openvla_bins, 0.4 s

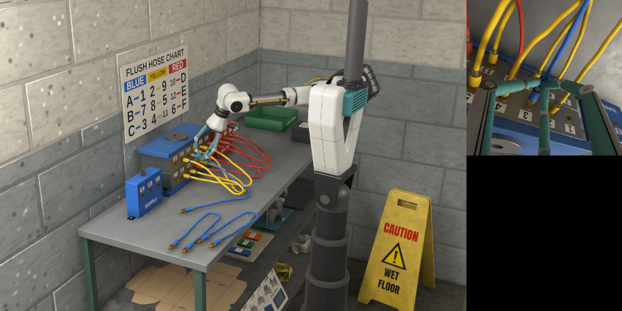R -126 9 2354, -38 84 39, -44 21 -87, 1, tips 0 -14 199, 1 2 198, -5 3 195. Base. Camera 1027, 1 -93 -38

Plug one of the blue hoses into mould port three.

122 131 130 128 128 128 89 128 128 128 128 128 128 128 128 128 128 128 128
